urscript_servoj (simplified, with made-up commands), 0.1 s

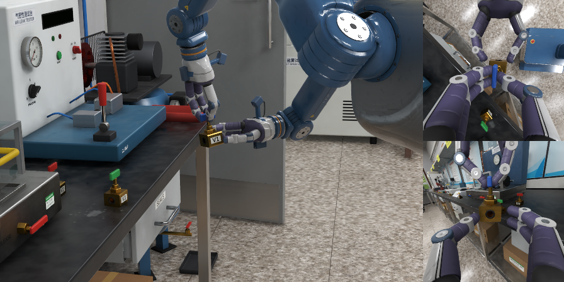R joints 89 -10 53 98 -84 -51, 616 101 119, 0 100 0, 100 0 -6, 48, tips 0 -33 146, 12 32 147, -12 32 147. L joints 135 -5 86 24 -45 -13, 618 140 180, 7 -23 -97, -100 -1 -7, 1, tips 0 12 144, 12 -7 146, -12 -6 146. Torso joints 789. Camera -739 1009 561, 81 -53 -27, -55 -84 -2
right: servoj([1.5614, -0.1721, 0.9237, 1.7057, -1.4715, -0.8981])
right: rq_move(158)
right: set_thumb([0.000, -0.033, 0.146])
right: set_index([0.012, 0.032, 0.147])
right: set_middle([-0.012, 0.032, 0.147])
left: servoj([2.3513, -0.0830, 1.5033, 0.4118, -0.7866, -0.2214])
left: rq_move(252)
left: set_thumb([0.000, 0.012, 0.144])
left: set_index([0.012, -0.007, 0.146])
left: set_middle([-0.012, -0.006, 0.146])
set_torso([0.789])

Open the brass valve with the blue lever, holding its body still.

right: servoj([1.5672, -0.2072, 0.9292, 1.7359, -1.4508, -0.8548])
right: rq_move(175)
right: set_thumb([0.000, -0.031, 0.146])
right: set_index([0.012, 0.027, 0.147])
right: set_middle([-0.012, 0.027, 0.147])
left: servoj([2.3540, -0.0837, 1.5041, 0.4131, -0.7888, -0.2210])
left: rq_move(255)
left: set_thumb([0.000, -0.018, 0.125])
left: set_index([0.012, 0.017, 0.132])
left: set_middle([-0.012, 0.017, 0.132])
